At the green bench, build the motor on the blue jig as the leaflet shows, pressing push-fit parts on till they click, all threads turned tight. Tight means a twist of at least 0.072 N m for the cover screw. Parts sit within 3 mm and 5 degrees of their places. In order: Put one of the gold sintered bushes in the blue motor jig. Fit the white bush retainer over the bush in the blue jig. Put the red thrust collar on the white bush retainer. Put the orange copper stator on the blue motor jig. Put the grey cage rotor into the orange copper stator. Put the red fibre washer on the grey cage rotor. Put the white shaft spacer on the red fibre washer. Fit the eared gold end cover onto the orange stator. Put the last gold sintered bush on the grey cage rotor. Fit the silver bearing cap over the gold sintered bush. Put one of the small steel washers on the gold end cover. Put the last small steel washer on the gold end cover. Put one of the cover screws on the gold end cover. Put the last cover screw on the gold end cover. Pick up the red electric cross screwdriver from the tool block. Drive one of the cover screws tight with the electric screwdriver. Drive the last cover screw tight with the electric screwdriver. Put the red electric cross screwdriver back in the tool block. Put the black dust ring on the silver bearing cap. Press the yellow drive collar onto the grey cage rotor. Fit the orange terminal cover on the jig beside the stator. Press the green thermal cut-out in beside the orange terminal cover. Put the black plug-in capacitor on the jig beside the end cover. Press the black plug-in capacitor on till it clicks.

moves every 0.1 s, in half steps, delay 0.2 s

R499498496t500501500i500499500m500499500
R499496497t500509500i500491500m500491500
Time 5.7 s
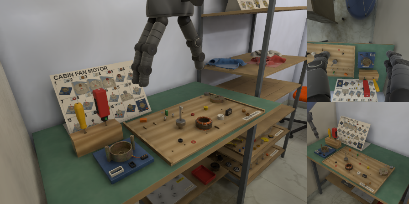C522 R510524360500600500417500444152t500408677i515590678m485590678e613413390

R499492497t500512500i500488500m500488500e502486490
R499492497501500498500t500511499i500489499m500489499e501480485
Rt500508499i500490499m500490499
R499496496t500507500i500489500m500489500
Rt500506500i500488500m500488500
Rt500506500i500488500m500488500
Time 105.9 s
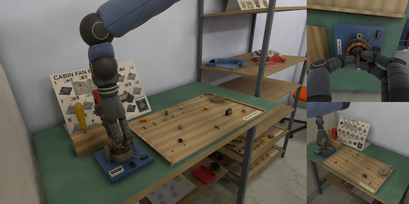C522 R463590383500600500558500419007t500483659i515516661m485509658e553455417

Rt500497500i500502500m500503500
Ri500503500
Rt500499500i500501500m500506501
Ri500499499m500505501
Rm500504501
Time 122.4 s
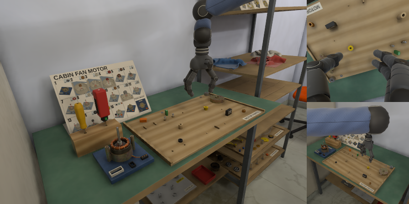C522 R559580475500600500401500486084t500446677i515552678m485552678e650452432

R583514575503530499500e523512496
R577514569502526501500e518510496
R562518557502520501500e510516497
R549524546503514499500
R531530526503510499500
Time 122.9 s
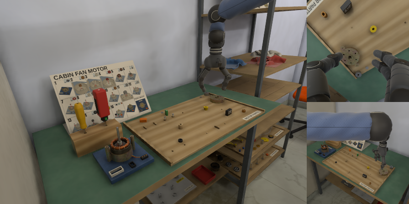C522 R581585494499600499401499512084t500446677i515552678m485552678e658454430

R515528512503506499500
R504514501
hold
hold
R499496496500500500500
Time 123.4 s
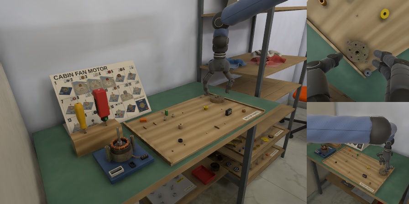C522 R585591499500600500401500517084t500446677i515552678m485552678e658458430

hold
R499498497
R499506497
R501516496
R503524497
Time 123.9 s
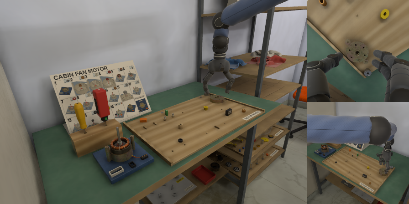C522 R585592499500600500401500517084t500446677i515552678m485552678e657458430

R503528497
R501528496
R499522497
R499514497
R499510496
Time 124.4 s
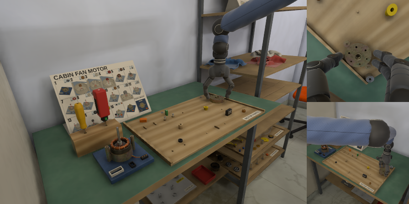C522 R586599499500600500401500517084t500446677i515552678m485552678e655463430

hold
hold
Rt500499500
R501498498
R501498498500502500500t500501500m500499500
Rt500506500i500496500m500496500
